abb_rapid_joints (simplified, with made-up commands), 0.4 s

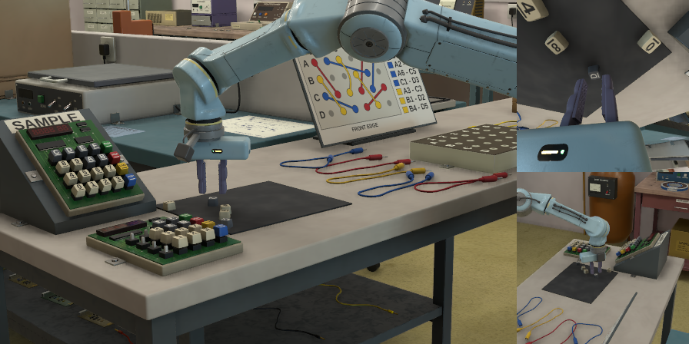R joints 43 67 -39 57 14 77 40, 407 -588 897, -4 -4 -100, 66 -75 1, 24. Torso joints 542. Camera 1334 548 1259, -66 -71 -23, -73 68 -2
MoveAbsJ [43.1,67.0,-39.1,56.6,14.2,77.4,40.0], v10, fine, tool0;
g_MoveTo 23.6;
Set_torso [541.7];

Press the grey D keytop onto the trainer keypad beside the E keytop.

MoveAbsJ [43.2,67.5,-38.8,56.6,14.6,76.7,39.8], v20, fine, tool0;
